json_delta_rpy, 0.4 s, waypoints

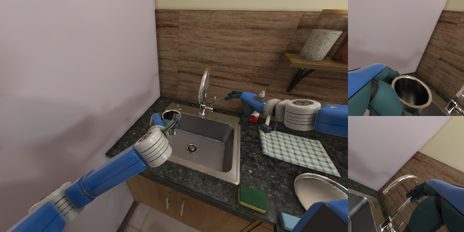R 562 -327 1085, 52 15 -84, 80 26 54, 96, tips 16 -13 123, 22 106 124, 4 107 126. L 551 -59 1064, 54 -68 -49, -78 -62 1, 53, tips 15 -12 124, 21 -80 125, 4 -81 125. Base. Head -9 38. Camera 142 -1 1419, 77 -12 -62, -15 -99 1

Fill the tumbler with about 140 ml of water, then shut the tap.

{"right": {"position": {"x": -2.7, "y": -10.0, "z": -1.6}, "rotation": {"roll": 0.6, "pitch": -0.2, "yaw": 0.1}, "thumb": {"thumb_x": -0.4, "thumb_y": -0.7, "thumb_z": -0.1}, "index": {"index_x": 0.0, "index_y": 0.2, "index_z": -0.1}, "middle": {"middle_x": -0.1, "middle_y": 0.0, "middle_z": 0.1}}, "left": {"position": {"x": -2.6, "y": -10.2, "z": 0.7}, "rotation": {"roll": 0.6, "pitch": -0.1, "yaw": 0.1}, "grip": 0.40, "thumb": {"thumb_x": 1.1, "thumb_y": -14.5, "thumb_z": -1.7}, "index": {"index_x": -0.3, "index_y": 9.1, "index_z": -0.9}, "middle": {"middle_x": 0.1, "middle_y": 6.3, "middle_z": -0.9}}, "base": {"forward": 0.6, "left": -2.0, "turn_left": 0.1}, "head": {"pan": -0.1, "tilt": 0.0}}
